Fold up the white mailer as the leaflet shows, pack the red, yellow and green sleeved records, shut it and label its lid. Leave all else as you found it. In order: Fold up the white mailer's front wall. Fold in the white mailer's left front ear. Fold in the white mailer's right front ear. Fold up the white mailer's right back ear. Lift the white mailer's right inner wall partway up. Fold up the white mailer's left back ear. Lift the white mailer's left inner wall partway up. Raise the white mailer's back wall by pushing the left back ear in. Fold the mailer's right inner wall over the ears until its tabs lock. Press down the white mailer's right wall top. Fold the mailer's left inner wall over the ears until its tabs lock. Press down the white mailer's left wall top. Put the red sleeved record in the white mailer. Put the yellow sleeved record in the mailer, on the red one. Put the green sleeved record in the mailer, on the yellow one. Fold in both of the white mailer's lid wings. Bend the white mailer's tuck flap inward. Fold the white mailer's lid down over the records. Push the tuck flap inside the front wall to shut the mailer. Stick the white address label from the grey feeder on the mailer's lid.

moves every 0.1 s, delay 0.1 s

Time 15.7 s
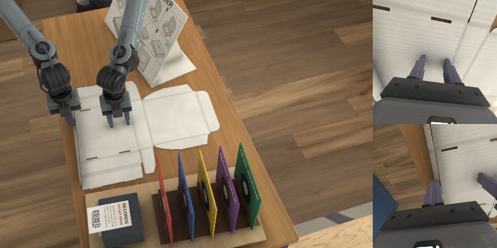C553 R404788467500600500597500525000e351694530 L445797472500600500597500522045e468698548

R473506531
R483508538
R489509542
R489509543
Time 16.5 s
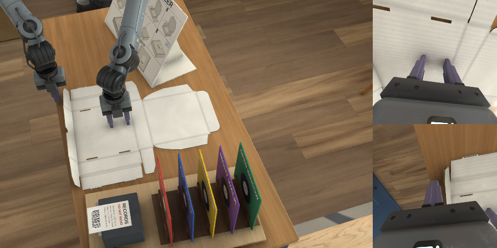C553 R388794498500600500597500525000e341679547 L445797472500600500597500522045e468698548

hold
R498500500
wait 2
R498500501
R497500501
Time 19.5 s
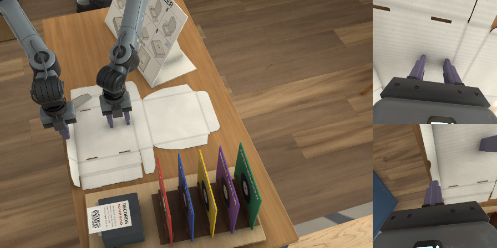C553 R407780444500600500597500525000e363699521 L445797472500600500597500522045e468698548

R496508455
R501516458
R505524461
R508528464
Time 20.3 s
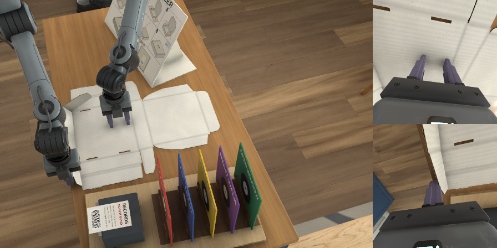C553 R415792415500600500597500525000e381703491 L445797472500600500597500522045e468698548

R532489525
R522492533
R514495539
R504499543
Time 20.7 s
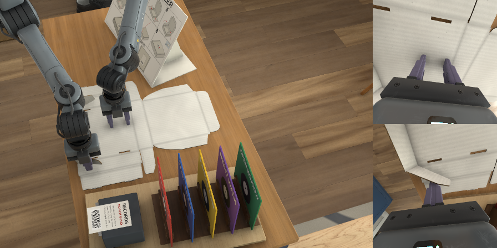C553 R427788426500600499597500525000e382703496 L445797472500600500597500522045e468698548

R497502543
R486506540
R476509535
R467512526
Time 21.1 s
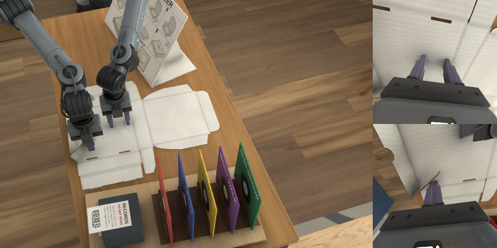C553 R425789444500600499597500525000e375703509 L445797472500600500597500522045e468698548

R466510517501499500500
R481488510501492500500
R499465506500485500540
R509462501500482500540
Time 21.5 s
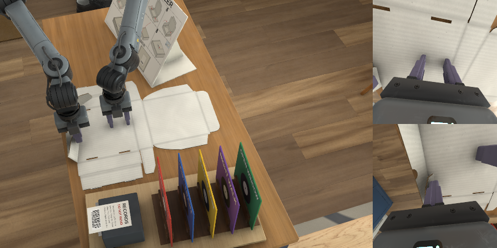C553 R415787451501600500595499533000e367700519 L445797472500600500597500522045e468698548

R513470497500482501540 L499508504
R518478492500482501540 L501500503501499500500
R522484489500482500540 L502490502499498500500
R527491487501482500532 L490484506492498498500
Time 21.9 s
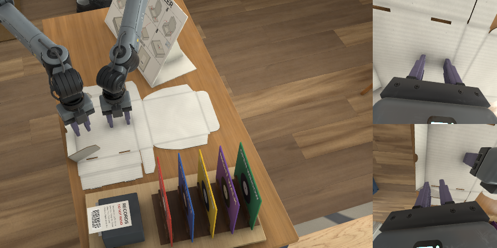C553 R421775449500600500582501557032e360701513 L445796473500600500597500523046e468699548

R531496485501482500500 L474485512486499496500
R531499484500482500500 L466493515483500496500
R532499483500481500500 L469501512483500496500
R533499483500481499500 L483509507489500498500
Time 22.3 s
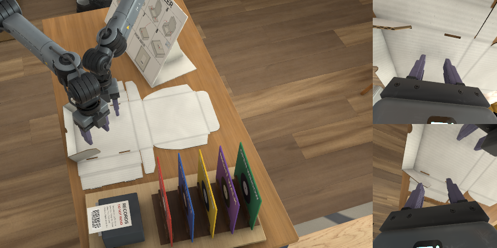C553 R435773442499600500563500578057e367703503 L434791478505598479597500525046e473702560

R531500484500482499500 L494514502
R528503487501482500500 L500515500
R525505490501482500500 L500513500
R522508492501483499500 L500510501
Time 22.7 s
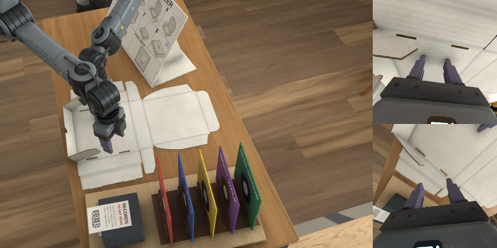C553 R448774436500600501539499592057e378703493 L432796479507596473597500525046e473701560

R519510493502482499500
R518510494502482500500
R519509495502482500500
R519509494502482499500
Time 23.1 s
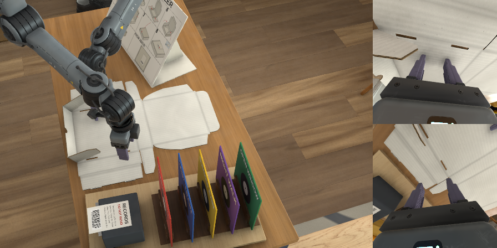C553 R457778433499600504512496599057e387702486 L432796479507596473597500525046e473701560

R518509494502482499500
R518510494502482500500
R518512494502483500500
R516522495502485500500
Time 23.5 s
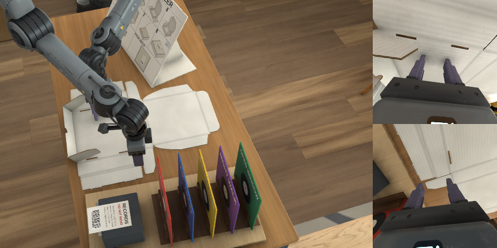C553 R466782430498600507484493599057e396698478 L432796479507596474597500525046e473701560

R512531497502488500500
R506530498501493500500
R500524500
R497515502
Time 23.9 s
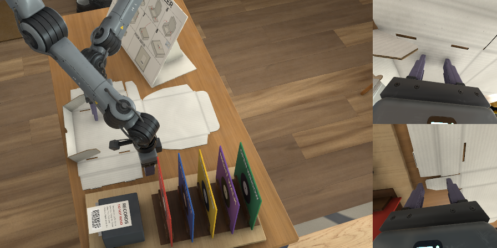C553 R471794429497600509470491595057e409689467 L432796479507596474597500525046e473701560

R497507503
R497503506
R496501509
R496501508
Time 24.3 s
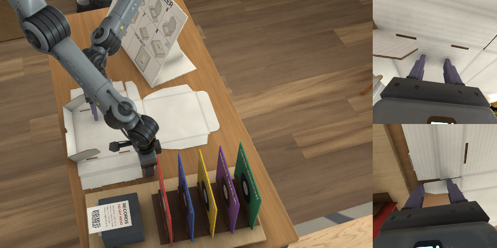C553 R470797430498600508470492595058e412688466 L432796479507596474597500525046e473701560

hold
hold
R497501506504500493500
R498499504506501486500
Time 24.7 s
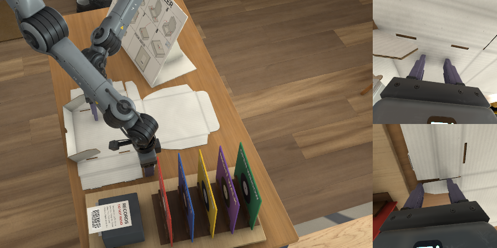C553 R470796431499600508471492595058e409689468 L432796479507596474597500525046e473701560

R496499503506503484500
R497498503506506484500
R498497503506509489500e491508515
R499494503506510495500
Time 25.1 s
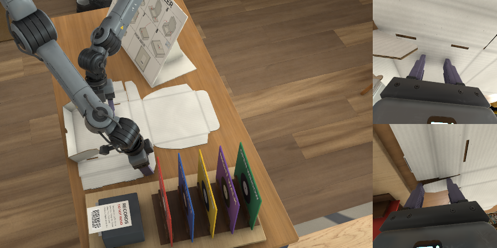C553 R470795431524596514475492597057e400695473 L432796479507596474597500525046e473701560

R498488505505506500500
R496482508503501504500
R495478513501499509500
R493476518499498512500
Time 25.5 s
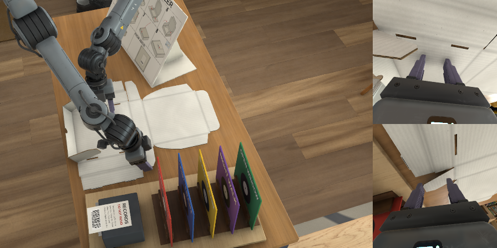C553 R470788432524596517482487598058e399697478 L432796479507596474597500525046e473701560

R491478525497497514500
R490481529495496515500
R490484532495496512500
R489487533497495508500
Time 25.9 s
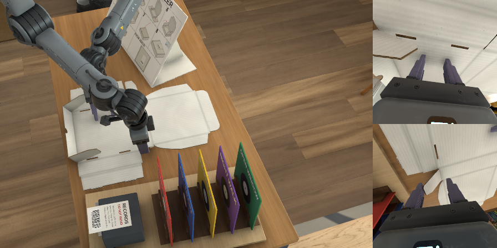C553 R467779442504599511480490598057e394700485 L432796479507596474597500525046e473701560

R489493535499496504500
R489498534500497502500
R489506535
R491513533
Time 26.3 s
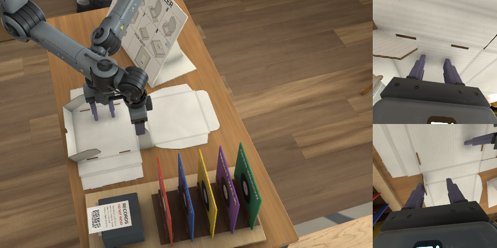C553 R463776458498600508476491597057e387702492 L432796479507596474597500525046e473701560

R493523528500500500500
R495532520
R496536511
R498533503
